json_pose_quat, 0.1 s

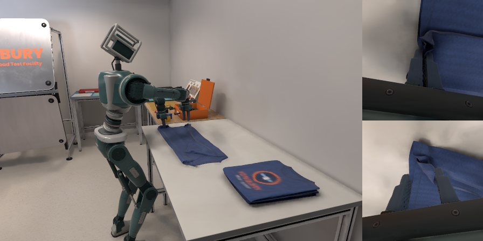R 560 29 70, 7 1 -100, 18 -98 1, 38. L 380 73 25, 15 2 -99, -26 -96 -6, 4. Base. Camera -433 -1458 581, 51 81 -28, 84 -54 -1
{"right": {"position": [0.560, 0.029, 0.070], "rotation": [0.001, -0.995, -0.091, -0.037], "gripper": 0.038}, "left": {"position": [0.380, 0.073, 0.025], "rotation": [0.020, -0.988, 0.135, -0.072], "gripper": 0.004}, "base": [0.000, 0.000, 0.000]}

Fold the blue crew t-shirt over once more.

{"right": {"position": [0.561, 0.027, 0.063], "rotation": [-0.008, -0.986, -0.165, -0.032]}, "left": {"gripper": 0.000}}
